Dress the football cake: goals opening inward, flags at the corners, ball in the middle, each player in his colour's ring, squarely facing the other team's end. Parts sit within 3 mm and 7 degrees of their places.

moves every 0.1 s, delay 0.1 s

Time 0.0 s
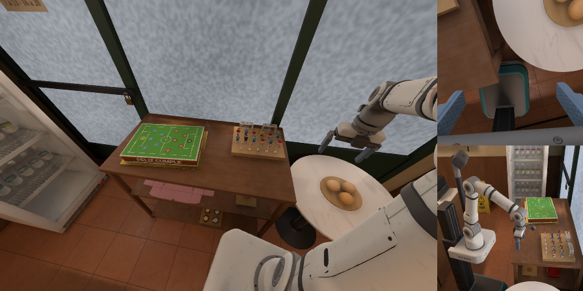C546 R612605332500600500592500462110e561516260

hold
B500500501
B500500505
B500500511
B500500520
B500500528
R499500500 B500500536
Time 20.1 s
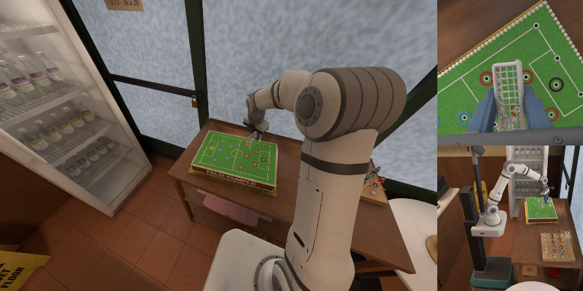C546 R544630384518597517572500430031e543528293

R429504508500482501500
R429504508500482500500
R429505508500483500500
R432506507500486501500
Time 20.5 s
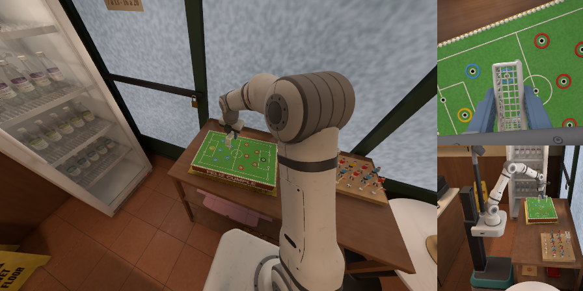C546 R515631387513597521587499451031e532531296

R436507506500488501500
R446507505500490501500
R457508504500493500500
R474510503500496500500
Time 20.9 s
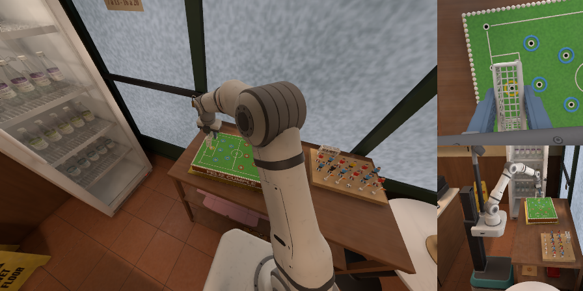C546 R489634390508597523594499467031e521537300

R488510502501498501500
R497506501501499501500
hold
hold
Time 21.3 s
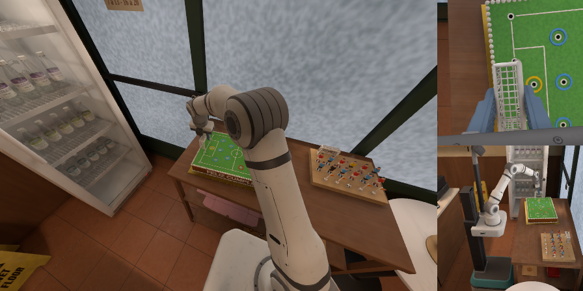C546 R482638391507597523596500471031e517540302

hold
R500500501
R499502502500499500500
R498504502
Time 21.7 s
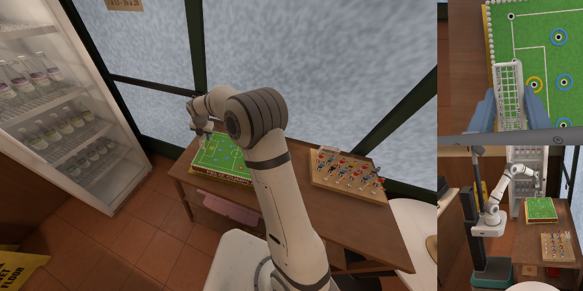C546 R482638391507597523596500471031e517540303

R499505502
R499508501
R500511500
R500512499
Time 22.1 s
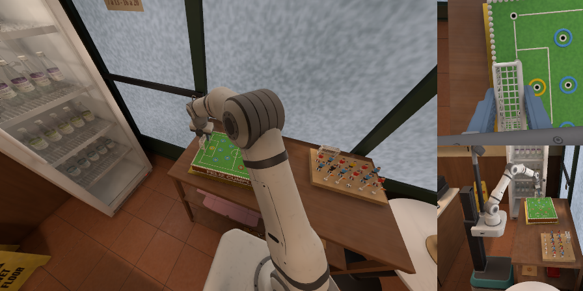C546 R481641392507597523596500472031e516542304

R500511500
R500509500
R500507500
hold
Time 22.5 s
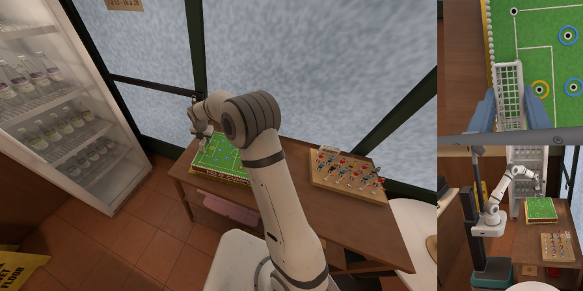C546 R482645392507597523596500472031e516543305

hold
hold
R500500500500500500513
hold
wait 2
